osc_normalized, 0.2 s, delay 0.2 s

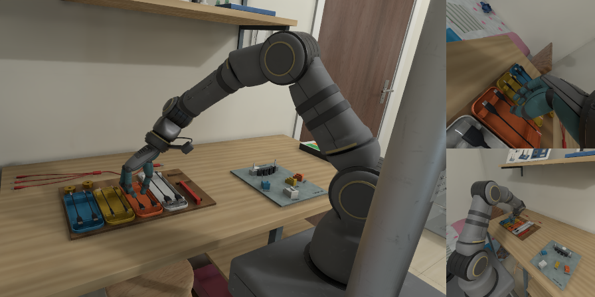R 460 265 50, 0 0 -100, 1 100 0, 10, tips 12 28 105, 20 51 105, 5 51 105. Base. Camera -179 476 409, 77 -54 -33, -55 -83 9

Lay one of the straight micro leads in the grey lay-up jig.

[0.001, -0.001, -0.006, 0.000, 0.000, 0.000, 0.76, 0.000, 0.000, 0.000, 0.000, 0.000, 0.000, 0.000, 0.000, 0.000, 0.000, 0.000, 0.000]
